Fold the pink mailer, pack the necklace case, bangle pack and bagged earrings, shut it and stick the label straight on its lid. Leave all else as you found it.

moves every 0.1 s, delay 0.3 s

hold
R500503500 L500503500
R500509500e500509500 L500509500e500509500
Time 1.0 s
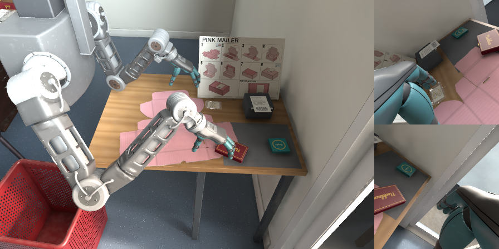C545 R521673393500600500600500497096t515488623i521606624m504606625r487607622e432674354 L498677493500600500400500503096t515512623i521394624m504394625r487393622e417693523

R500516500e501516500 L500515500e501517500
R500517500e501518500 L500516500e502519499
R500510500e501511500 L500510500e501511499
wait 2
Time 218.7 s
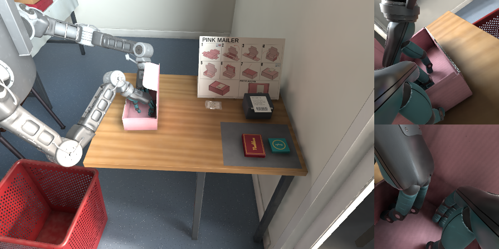C545 R450713487501600504600499506035t513522624i521573625m504572625r488573622e387693404 L446710513500600505496495600013t516463622i521435625m504434625r487435621e369664575

hold
R492513495t496481500 Lt501486495i499510497m500505497
R492503495 Lt501490497i499508498m500504498r501504499
R491491495 Lt501494499i500506499
R491478495498500499500t501499500 Lt501496500i500505499r501503499
R488464497t504513500m500497499 Lt500496500i500503499m500503499
R481456497498501499500t505516500m500494498e508494507 Lt500496499i500502499m500501499
R475461499497501495500m500494498e507495506 Lm500501500r500501500
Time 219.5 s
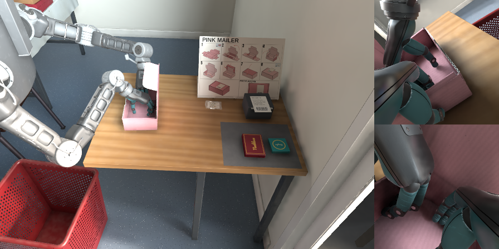C545 R447711486500600502600500507057t510504624i521573625m504579627r488573622e387693405 L445710512500600505496495600015t515464623i521435625m504435624r488436621e369664575

R475473506498501488500t502506500m500496499 Lt500495499i500503500m500503500
R476487512499501482500
R477495517500500477500 Lm500502499
R478499519500500475500 Li500503499
R478500520500500474500
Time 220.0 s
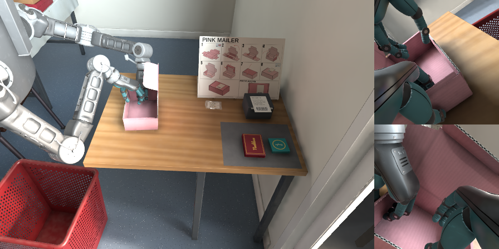C545 R439693485510600499599490505038t515520624i521573625m504573625r488573622e389692407 L445711513500600505496495600016t516465624i521434625m504435625r488436621e369664575

R480502523501500476500e501499506
R483504528501499480500 Lt500496499
R489506534500499486500
R495509539e499495533
R500512536e506490530 Lm501502500
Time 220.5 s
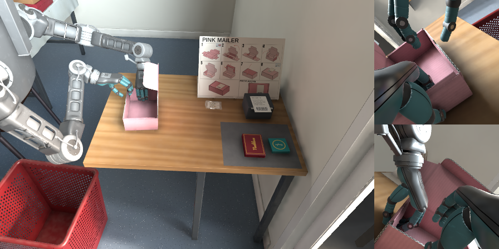C545 R428692496554584500584446504036t515521625i521573625m504572625r488573622e388692409 L445711513500600505496495600016t515465624i521435625m504435624r488436621e369664575

R505512525e512488521
R506510513e511490510
R503506504501500500500e506496504
R500502501
hold
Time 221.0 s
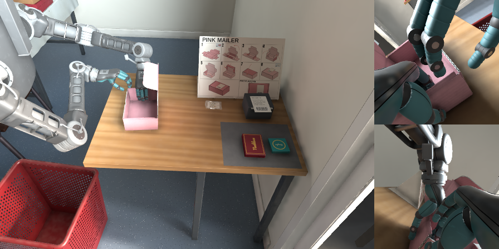C545 R427696513561579500579439505036t515521625i521573625m504572625r488573622e391688422 L445711513500600505496495600016t516466624i521435625m504435625r488437621e369664575

hold
hold
hold
R502500500
hold
